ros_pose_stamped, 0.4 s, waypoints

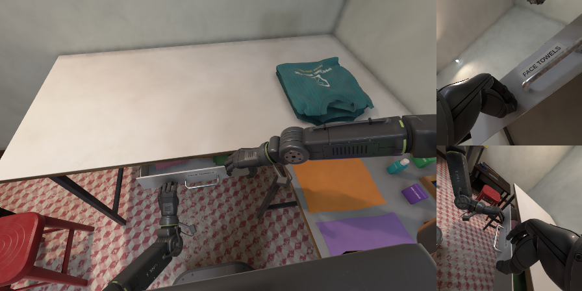R 395 -119 843, 3 10 -99, 34 93 10, 44, tips 12 11 104, 18 68 105, 3 68 105, -11 68 102, -23 69 92. L 457 100 708, 92 -8 -37, -37 0 -93, 0, tips 11 -33 104, 18 -39 104, 4 -39 104, -10 -41 102, -23 -44 92. Base. Head -9 54. Camera 121 -12 1393, 58 -9 -81, -15 -99 0
right_pose: {position: {x: 0.3947, y: -0.1189, z: 0.8426}, orientation: {x: 0.173, y: 0.984, z: 0.052, w: 0.008}}
right_gripper: {position: 0.0442}
right_thumb: {thumb_x: 0.0122, thumb_y: 0.0109, thumb_z: 0.1042}
right_index: {index_x: 0.0177, index_y: 0.0679, index_z: 0.1053}
right_middle: {middle_x: 0.0033, middle_y: 0.0676, middle_z: 0.1048}
right_ring: {ring_x: -0.0109, ring_y: 0.0683, ring_z: 0.1024}
right_little: {little_x: -0.0226, little_y: 0.0694, little_z: 0.0917}
left_pose: {position: {x: 0.4570, y: 0.1004, z: 0.7076}, orientation: {x: -0.568, y: 0.603, z: -0.420, w: 0.372}}
left_gripper: {position: 0.0000}
left_thumb: {thumb_x: 0.0112, thumb_y: -0.0331, thumb_z: 0.1043}
left_index: {index_x: 0.0184, index_y: -0.0391, index_z: 0.1036}
left_middle: {middle_x: 0.0037, middle_y: -0.0388, middle_z: 0.1037}
left_ring: {ring_x: -0.0104, ring_y: -0.0413, ring_z: 0.1016}
left_little: {little_x: -0.0228, little_y: -0.0441, little_z: 0.0919}
base: {forward: 0.0000, left: 0.0000, turn_left: 0.000}
head: {pan: -0.151, tilt: 0.948}

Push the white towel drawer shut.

right_pose: {position: {x: 0.3958, y: -0.1189, z: 0.8421}, orientation: {x: 0.173, y: 0.984, z: 0.051, w: 0.007}}
right_gripper: {position: 0.0444}
right_thumb: {thumb_x: 0.0120, thumb_y: 0.0106, thumb_z: 0.1044}
right_index: {index_x: 0.0179, index_y: 0.0683, index_z: 0.1056}
right_middle: {middle_x: 0.0033, middle_y: 0.0679, middle_z: 0.1046}
right_ring: {ring_x: -0.0109, ring_y: 0.0683, ring_z: 0.1023}
right_little: {little_x: -0.0226, little_y: 0.0695, little_z: 0.0917}
left_pose: {position: {x: 0.5006, y: 0.1006, z: 0.7072}, orientation: {x: -0.568, y: 0.603, z: -0.419, w: 0.371}}
left_thumb: {thumb_x: 0.0114, thumb_y: -0.0384, thumb_z: 0.1027}
left_index: {index_x: 0.0187, index_y: -0.0415, index_z: 0.1052}
left_middle: {middle_x: 0.0036, middle_y: -0.0406, middle_z: 0.1043}
left_ring: {ring_x: -0.0107, ring_y: -0.0422, ring_z: 0.1026}
left_little: {little_x: -0.0232, little_y: -0.0445, little_z: 0.0918}
